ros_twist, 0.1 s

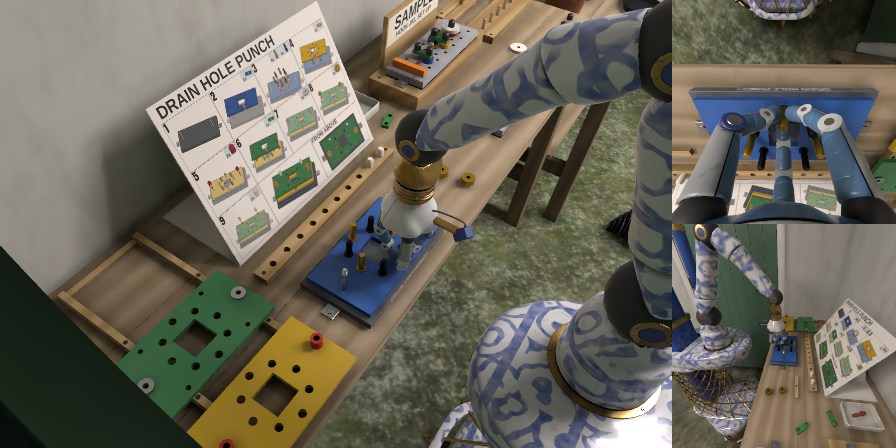R 401 7 34, 1 0 -100, 50 87 0, 6, tips 0 -11 146, 9 5 146, -10 5 146. Base. Camera 166 562 768, 37 -56 -75, -82 -57 2

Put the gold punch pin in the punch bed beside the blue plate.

twist: {linear: {x: 0.000, y: 0.000, z: 0.000}, angular: {x: 0.00, y: 0.00, z: 0.00}}
gripper: {position: 0.007}
thumb: {thumb_x: 0.000, thumb_y: 0.000, thumb_z: 0.000}
index: {index_x: 0.012, index_y: 0.006, index_z: 0.000}
middle: {middle_x: -0.013, middle_y: 0.005, middle_z: 0.000}
cmd_vel: {linear: {x: 0.000, y: 0.000}, angular: {z: 0.00}}
